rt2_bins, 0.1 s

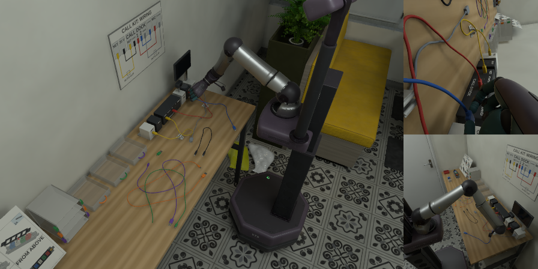R 641 -60 881, 65 8 -76, -7 100 4, 4, tips 17 33 106, 19 59 108, 6 45 62, -10 43 56, -22 42 51. Base. Camera -123 1251 2112, 32 -62 -72, -88 -47 0

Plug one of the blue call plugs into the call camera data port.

0 132 128 125 129 129 127 255 128 128 128 128 128 128 128 128 128 128 128 128 128 128 128 128 128 128
